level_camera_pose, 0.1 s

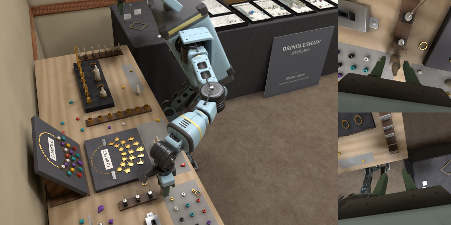R -276 754 1686, -1 100 -1, -36 1 93, 40. L -5 991 629, 0 100 0, -37 0 93, 48. Base. Camera 1033, 1 68 73, 100 -2 0
R431689671499600499464501593040 L499748407500600500463500593048 B500500500

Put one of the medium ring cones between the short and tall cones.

L499748407500600500463500593008
